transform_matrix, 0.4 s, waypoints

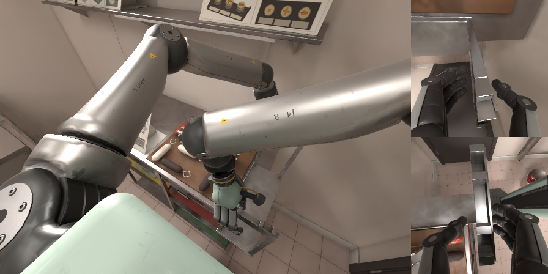R 298 47 1109, -9 -41 -91, -100 4 8, 46, tips 0 -32 145, 23 32 147, 0 31 147, -23 31 146. L 679 35 1106, 15 -43 -89, 98 -4 19, 46, tips 0 32 145, 23 -31 147, 0 -31 147, -23 -31 147. Base. Camera 124 46 1588, 58 37 -72, 54 -84 0
right matrix: -0.001 -0.996 -0.085 0.298 -0.910 0.036 -0.414 0.047 0.416 0.077 -0.906 1.109; gripper: 0.046; thumb: 0.000 -0.032 0.145; index: 0.023 0.032 0.147; middle: 0.000 0.031 0.147; ring: -0.023 0.031 0.146
left matrix: 0.118 0.981 0.154 0.679 0.904 -0.042 -0.426 0.035 -0.412 0.190 -0.891 1.106; gripper: 0.046; thumb: 0.000 0.032 0.145; index: 0.023 -0.031 0.147; middle: 0.000 -0.031 0.147; ring: -0.023 -0.031 0.147
base: 0.000 0.000 0.000

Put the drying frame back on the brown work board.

right matrix: -0.003 -0.997 -0.078 0.309 -0.919 0.033 -0.394 0.038 0.395 0.070 -0.916 1.192; thumb: 0.000 -0.033 0.145; ring: -0.023 0.030 0.147
left matrix: 0.116 0.982 0.149 0.669 0.913 -0.046 -0.404 0.041 -0.390 0.183 -0.902 1.189; thumb: 0.000 0.033 0.145; middle: 0.000 -0.031 0.146
